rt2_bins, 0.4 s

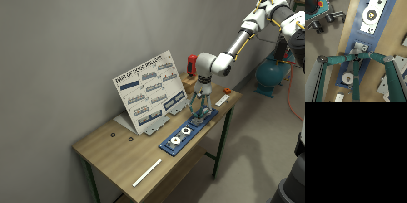R 277 -438 56, 0 1 -100, 63 -78 -1, 10, tips 0 -9 198, 11 6 199, -12 7 199. Base. Camera 480 452 801, 3 -80 -60, -100 -3 -1

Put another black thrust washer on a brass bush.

0 128 127 123 128 128 128 255 128 128 128 128 128 128 128 128 128 128 128 128
